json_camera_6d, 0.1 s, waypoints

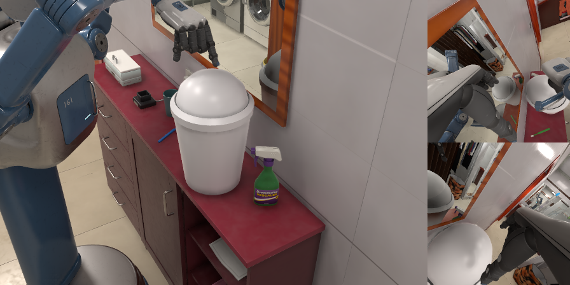R -55 -260 1477, 13 88 46, 78 19 -59, 97, tips 21 -16 175, 22 143 178, 9 62 106, -14 57 94, -30 55 85. L -47 -591 1530, 0 81 59, -94 -19 27, 136, tips 21 15 175, 30 -148 177, 6 -149 178, -18 -150 173, -40 -147 146. Camera 1160, 0 -81 -59
{"right": {"position": [-0.055, -0.260, 1.477], "rotation": [0.610, -0.436, 0.662, 0.781, 0.190, -0.594], "gripper": 0.097, "thumb": [0.021, -0.016, 0.175], "index": [0.022, 0.143, 0.178], "middle": [0.009, 0.062, 0.106], "ring": [-0.014, 0.057, 0.094], "little": [-0.030, 0.055, 0.085]}, "left": {"position": [-0.047, -0.591, 1.530], "rotation": [-0.334, 0.553, -0.763, -0.943, -0.195, 0.272], "gripper": 0.136, "thumb": [0.021, 0.015, 0.175], "index": [0.030, -0.148, 0.177], "middle": [0.006, -0.149, 0.178], "ring": [-0.018, -0.150, 0.173], "little": [-0.040, -0.147, 0.146]}}

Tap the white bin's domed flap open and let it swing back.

{"right": {"position": [-0.076, -0.278, 1.522], "rotation": [0.618, -0.427, 0.660, 0.775, 0.190, -0.603], "gripper": 0.097, "thumb": [0.021, -0.015, 0.175], "index": [0.022, 0.148, 0.176], "middle": [0.009, 0.062, 0.106], "ring": [-0.014, 0.057, 0.094], "little": [-0.030, 0.056, 0.085]}, "left": {"position": [-0.047, -0.591, 1.531], "rotation": [-0.334, 0.552, -0.764, -0.943, -0.193, 0.273], "gripper": 0.136, "thumb": [0.021, 0.015, 0.175], "index": [0.030, -0.148, 0.177], "middle": [0.006, -0.149, 0.178], "ring": [-0.018, -0.150, 0.173], "little": [-0.040, -0.147, 0.146]}}
